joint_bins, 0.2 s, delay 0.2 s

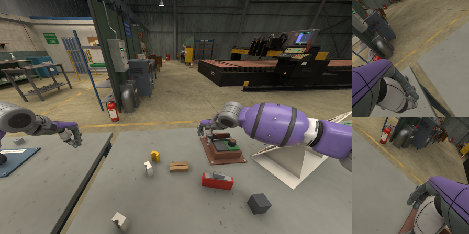R joints 105 50 -89 97 58 -56 45, 596 -186 128, 2 1 -100, 98 19 2, 56, tips 15 11 124, 24 83 125, 6 82 125, -10 40 66. L joints 78 67 -46 94 66 -67 20, 560 380 169, 0 0 -100, -100 4 0, 0, tips 15 -44 124, 24 -53 126, 6 -51 125, -10 -41 60. Torso joints 459. Base. Head -5 31. Camera 163 -8 519, 86 -7 -51, -8 -100 0

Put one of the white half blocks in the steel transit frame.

127 110 128 131 124 120 136 149 128 128 128 128 128 128 128 128 128 128 128 128 127 128 128 127 128 129 128 0 128 128 128 128 128 128 128 128 128 128 128 128 129 128 128 128 128 128
